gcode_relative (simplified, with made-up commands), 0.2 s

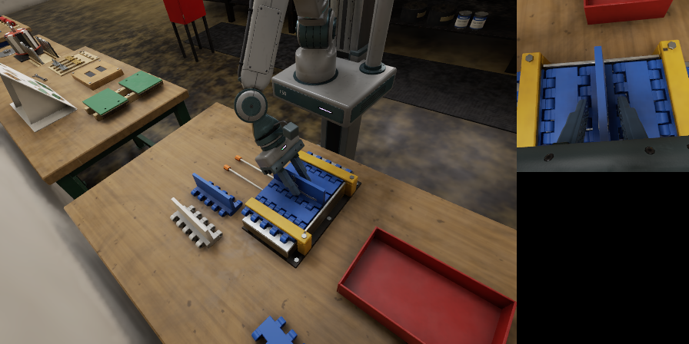R 509 309 81, -5 57 -82, 100 9 0, 35. Base. Camera 819 591 591, -39 -56 -73, -72 68 -14

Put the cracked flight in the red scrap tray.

G91 G1 X0.0 Y0.4 Z0.6 A0.0 B0.0 C0.0 S0.4
